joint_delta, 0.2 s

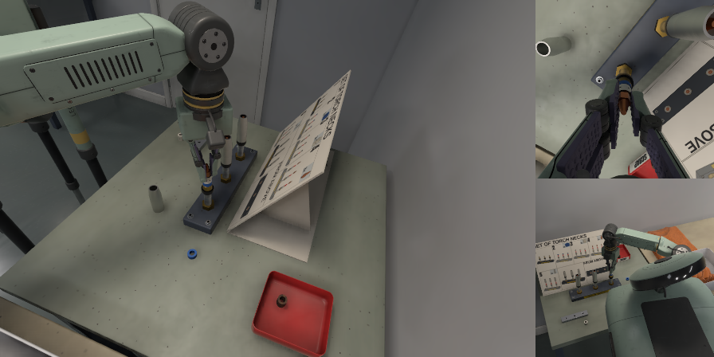R joints 46 114 -75 108 -63 96 105, 649 104 149, 0 0 -100, 62 79 1, 11. Torso joints 618. Base. Camera 899 -192 526, -26 65 -71, 86 49 14

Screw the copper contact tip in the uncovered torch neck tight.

R498501498498502504500515 B500500500
